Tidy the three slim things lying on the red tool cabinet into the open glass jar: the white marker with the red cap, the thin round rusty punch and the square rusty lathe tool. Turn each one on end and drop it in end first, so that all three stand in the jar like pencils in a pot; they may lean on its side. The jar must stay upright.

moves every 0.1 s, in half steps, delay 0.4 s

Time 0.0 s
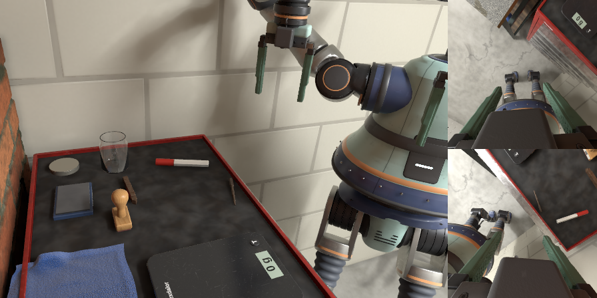C528 R532562428500600499407500536080e524517498 L595562375500600500407500537080e664517365

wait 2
R499502495501506494500
R498506487503516488500
R493510480503526479500
R487514471506536471500e492492474
R480518463508546467500e491486464
R470524456511556467500e488488458
R457532451512566465500e484494453
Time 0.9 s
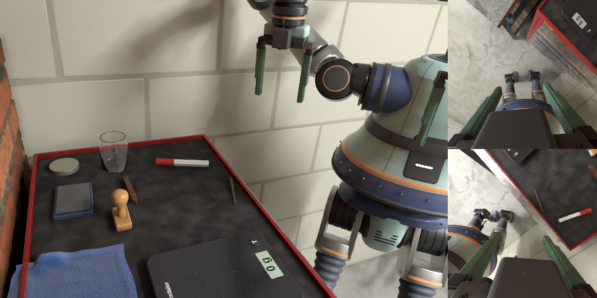C528 R532563427504600500409504541080e524516496 L595562375500600500407500537080e664517365

R438542449514576464500e481498446
R419552452519582469500e478500443
R401562459522588476500e478504440
R385572470524590484500e479510441
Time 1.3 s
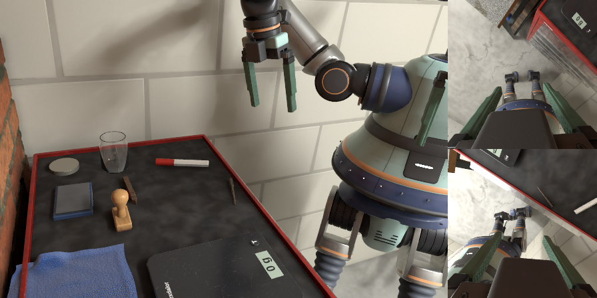C528 R529566420525597501426518565080e521514489 L595561375500600500407500537080e664517365

R373576487524588491500e480516444
R368574502523584500500e482518445
R363570518525580505500e483520448
R368562530523574512500e485520451
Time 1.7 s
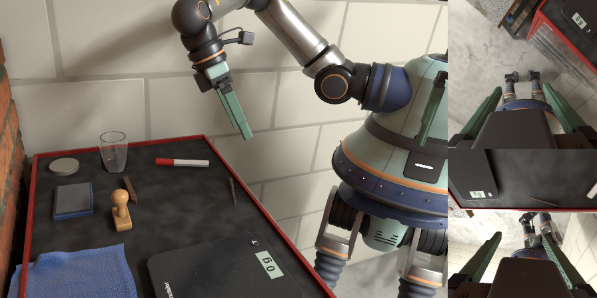C528 R511578408548587490490517598080e517514476 L595562375500600500407500537080e664517365

R376552535521564515500e488522458
R391538537519554519500e489522463
R407526535515544518500e491518472
R426516530511534516500e495516478
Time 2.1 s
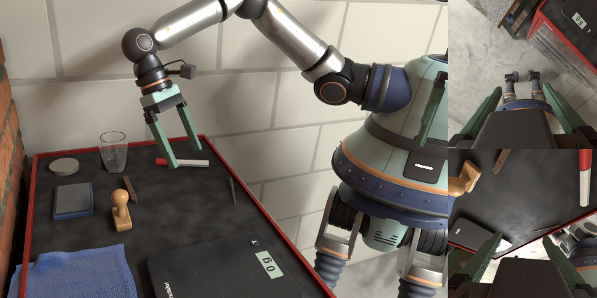C528 R483594408540589477552499586080e512519463 L595562375500600500407500537080e664517365

R446510524509524512500e496512484
R468506514507514509500e497506489
R485502505e501502494
hold
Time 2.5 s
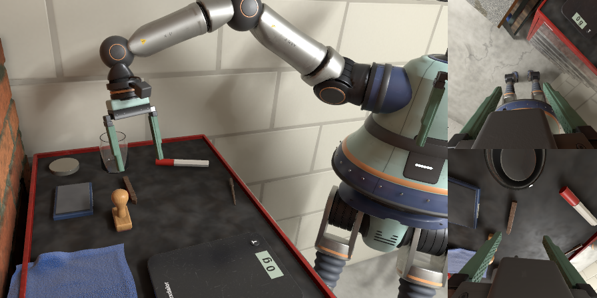C528 R458603416519595477583497556080e510524455 L595562375500600500407500537080e664517365

hold
R502512501500500500460
R502524501500500500460
R500536500500500500460
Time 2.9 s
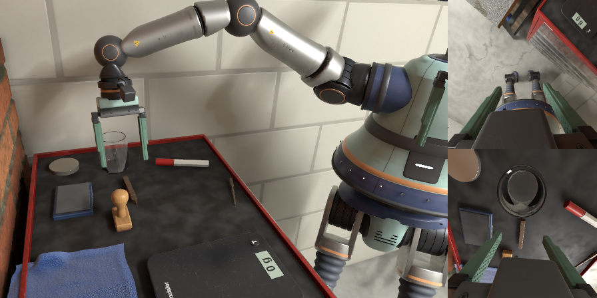C528 R450605419511597480589500545080e509526452 L595562375500600500407500537080e664517365

R500542500500500500464
R500540500
R501534498
R501528498
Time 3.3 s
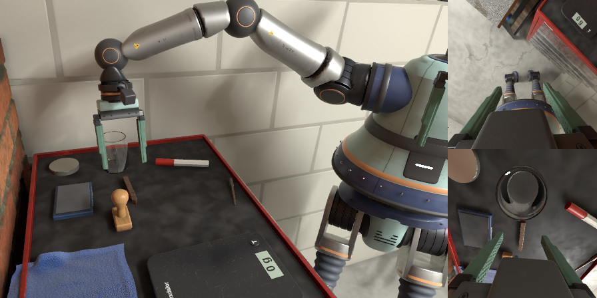C528 R450607419510597480589500545069e508527452 L595562375500600500407500537080e664517365

R500520500
R500510500
hold
hold
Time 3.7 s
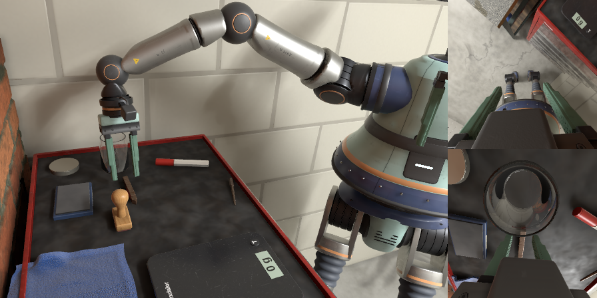C528 R450615419510597480589500545034e507530452 L595562375500600500407500537080e664517365

R500498500500500500467
hold
hold
R500500500
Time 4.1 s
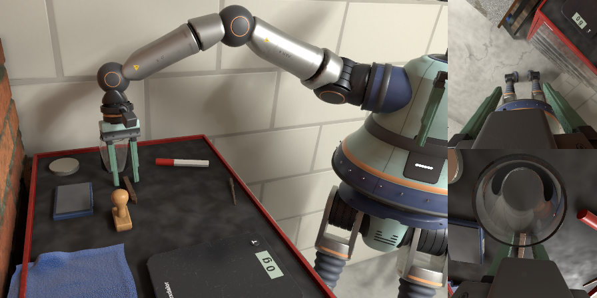C528 R450618419510597480589500545033e506531452 L595562375500600500407500537080e664517365

hold
hold
hold
hold
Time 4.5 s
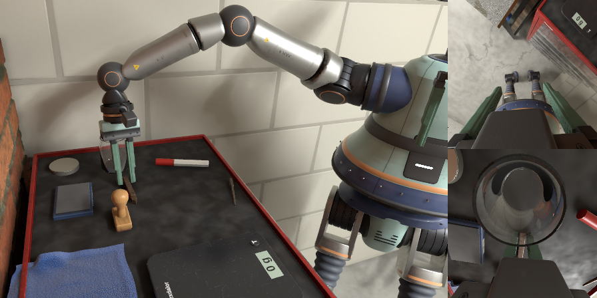C528 R450618419510597480589500545013e506531452 L595562375500600500407500537080e664517365

R496472502507498504500
R492444502515494507500
R488434500522488511500
R486442501525484513500e515484474
R483446501527480514500e510490483
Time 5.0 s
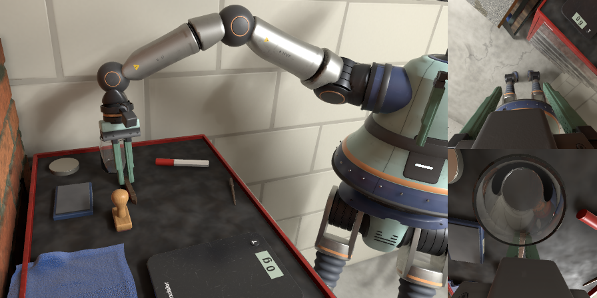C528 R450618419510598481589500545010e506531452 L595562375500600500407500537080e664517365

R481450500526480515500e509492485
R481452500525480517500e511490486
R481452500525478517500e511488490
R482454503524478519500e509484493
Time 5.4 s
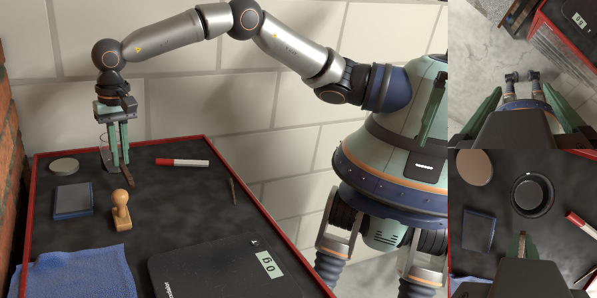C528 R447604420503600498584499554010e510527447 L595562375500600500407500537080e664517365

R482458503522480518500e511484497
R483460506521480520500e511482504
R483460506520478521500e513476510
R483460509520478521500e511476516
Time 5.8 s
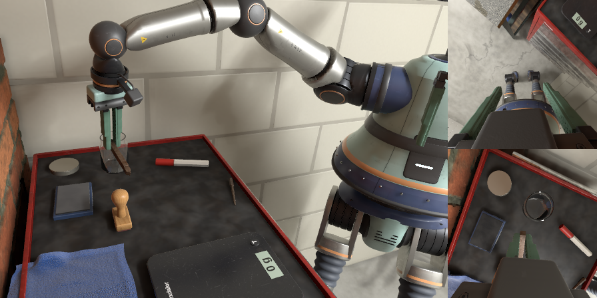C528 R443594420488598516574498567010e512524444 L595562375500600500407500537080e664517365

R485462510520478521500e511476521
R485466510519478523500e510478527
R487468511518480525500e508480533
R487470513518480525500e507482539
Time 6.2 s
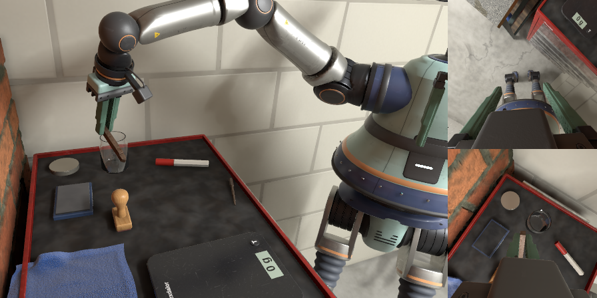C528 R439586421472592526564498577010e514520445 L595562375500600500407500537080e664518365

R489474514516478524500e505484543
R489478514513478524500e503488546
R491478515514478527500e500494551
R492480516514478527500e497502556
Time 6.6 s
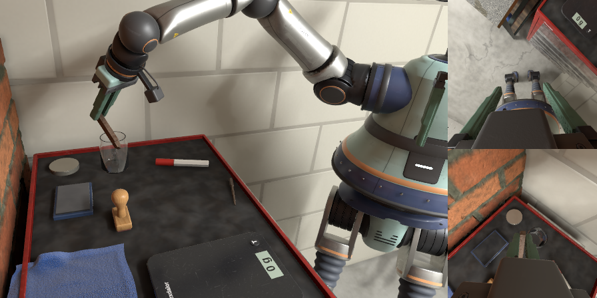C528 R436578423449580533550496587010e517515451 L595562375500600500407500537080e664518365

R495482516512478526500e494508560
R497486517511480528500e492514560
R500488516510480529500e498512555
R501492514509478528500
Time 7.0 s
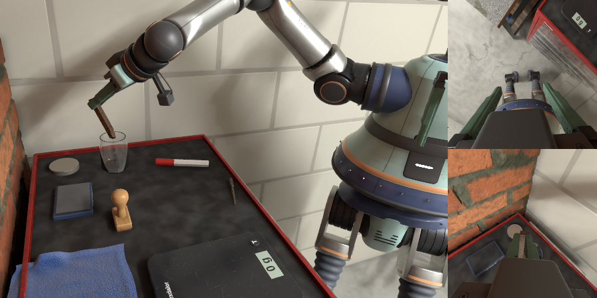C528 R434573425429564529535495594010e517513461 L595562375500600500407500537080e664517365

R503494514509478528500
R505500515506478529500
R503506514505480526500
R502506508502488515500
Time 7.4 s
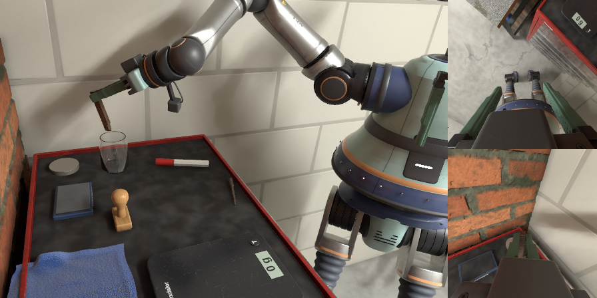C528 R434570428415548522522494597010e516515473 L595562375500600500407500537080e664517365

hold
hold
hold
R501512498
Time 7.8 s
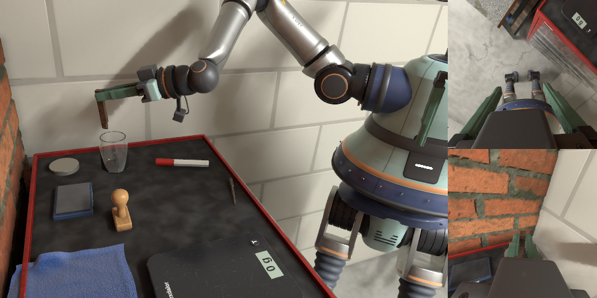C528 R435571431405529508507493600010e518515480 L595562375500600500407500537080e664518365

R503526495
R504542498
R503556502
R502564504
R502566504
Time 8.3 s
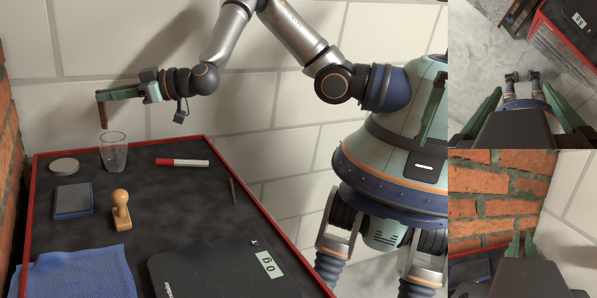C528 R435572431404527507505493600010e517516481 L595562375500600500407500537080e664518365

R502554504
R502542504
R503530502501498498500
R502522501501498498510
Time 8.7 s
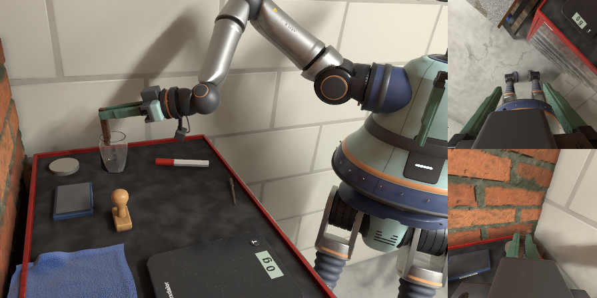C528 R436584431404527507505494600010e512522479 L595562375500600500407500537080e664518365

R502512501500500500500
hold
R500500500
hold
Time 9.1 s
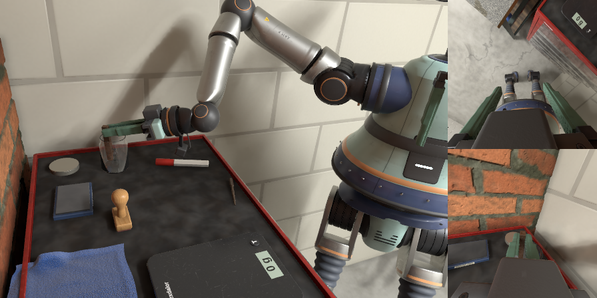C528 R436593432404527507505494600010e508528478 L595562375500600500407500537080e664518365

hold
R521484501500500496500
R542468500499500490500
R546466502496500479500
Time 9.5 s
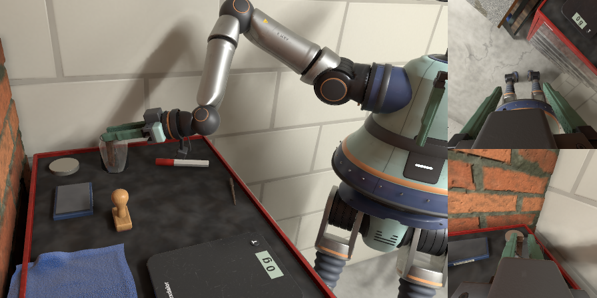C528 R437595432404527507505493600020e508529478 L595562375500600500407500537080e664518365

R536480505496500467500
R528488508497500463500
R527494509498500461504
R525498508497500463500
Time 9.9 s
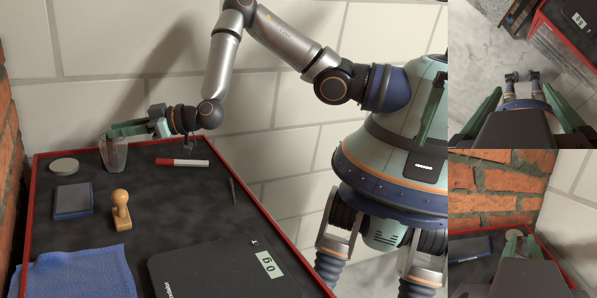C528 R440593432405530506505493600020e511524479 L595562375500600500407500537080e664518365

R524502510497500463505e522490530
R523504512498500461500e514500532
R526508511498500461504
R526512511498498461500
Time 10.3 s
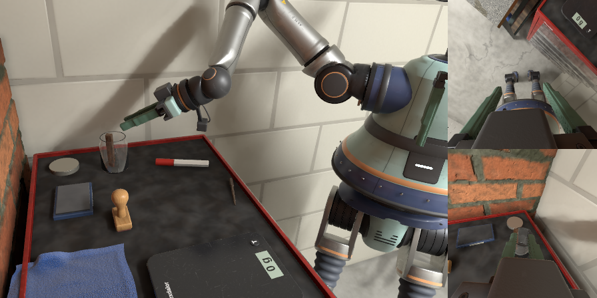C528 R448588434416554505503494600024e520514485 L595562375500600500407500537080e664518365

R526514511498498461504
R526518511498498461500
R526520511498498461503
R526520511498498461500
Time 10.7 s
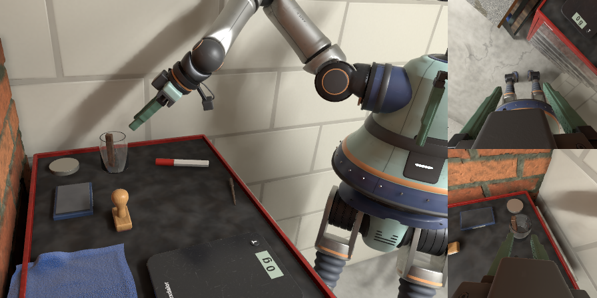C528 R453589436434575504501496600033e523513491 L595562375500600500407500537080e664517365

R523520512498498464500
R522524511498498464500
R521524508499498462500
R522526506499498462500
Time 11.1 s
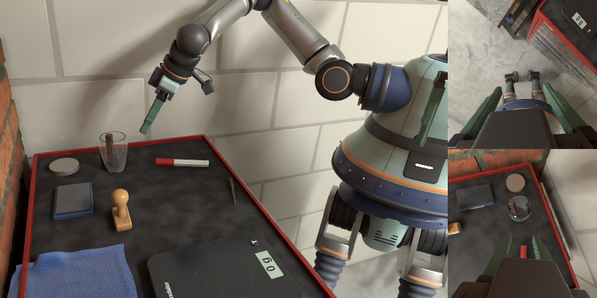C528 R459592439458591502498497600040e522517495 L595562375500600500407500537080e664517365

R519528507500498465500
R516536508500496465500
R513542505500496469500
R508530502501500482500
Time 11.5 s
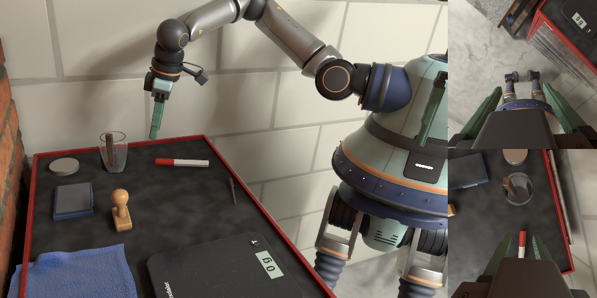C528 R464597441485599500496499600040e517524495 L595562375500600500407500537080e664517365

hold
R502498501
hold
R500504500
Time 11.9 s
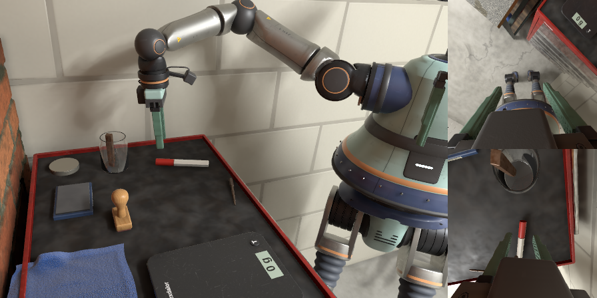C528 R467604442510599500493500600040e511533492 L595562375500600500407500537080e664517365

R498526499
R499548497
R498552499
R498542499
